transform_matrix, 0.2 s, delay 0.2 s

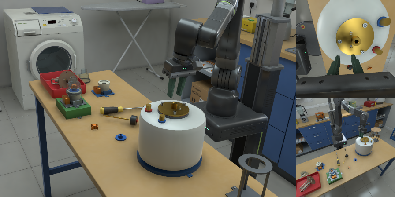R 458 223 234, 6 -11 -99, 99 15 4, 29. Camera 1012 1150 698, -40 -82 -42, -91 42 5
matrix: -0.142 0.988 0.058 0.458 0.982 0.148 -0.114 0.223 -0.121 0.041 -0.992 0.234; gripper: 0.029

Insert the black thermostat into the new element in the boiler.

matrix: -0.675 0.708 0.206 0.486 0.635 0.700 -0.327 0.152 -0.376 -0.090 -0.922 0.240; gripper: 0.069
